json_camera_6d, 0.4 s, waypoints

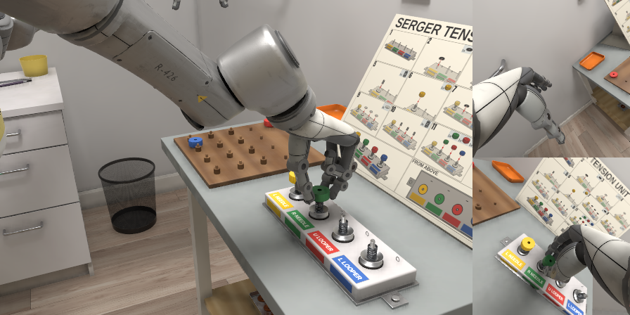R 121 48 697, 4 91 41, 86 -24 45, 20, tips 16 33 134, 26 69 135, 7 69 135, -11 46 60. L -91 -388 1197, 4 91 41, -97 13 -20, 104, tips 9 10 133, 25 -112 135, 6 -113 135, -11 -113 131. Base. Camera 1222, -4 -91 -41
{"right": {"position": [0.121, 0.048, 0.697], "rotation": [-0.514, -0.337, 0.789, 0.857, -0.244, 0.455], "gripper": 0.020, "thumb": [0.016, 0.033, 0.134], "index": [0.026, 0.069, 0.135], "middle": [0.007, 0.069, 0.135], "ring": [-0.011, 0.046, 0.060]}, "left": {"position": [-0.091, -0.388, 1.197], "rotation": [0.237, 0.390, -0.890, -0.971, 0.129, -0.202], "gripper": 0.104, "thumb": [0.009, 0.010, 0.133], "index": [0.025, -0.112, 0.135], "middle": [0.006, -0.113, 0.135], "ring": [-0.011, -0.113, 0.131]}, "base": [0.000, 0.000, 0.000]}

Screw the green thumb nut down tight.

{"right": {"position": [0.121, 0.048, 0.697], "rotation": [0.136, -0.418, 0.898, 0.990, 0.024, -0.138], "gripper": 0.005, "thumb": [0.015, 0.047, 0.130], "index": [0.024, 0.060, 0.133], "middle": [0.007, 0.062, 0.132], "ring": [-0.011, 0.045, 0.061]}, "left": {"position": [-0.091, -0.388, 1.197], "rotation": [0.237, 0.390, -0.890, -0.971, 0.130, -0.202], "gripper": 0.104, "thumb": [0.009, 0.010, 0.133], "index": [0.025, -0.112, 0.135], "middle": [0.006, -0.113, 0.135], "ring": [-0.011, -0.113, 0.131]}, "base": [0.000, 0.000, 0.000]}
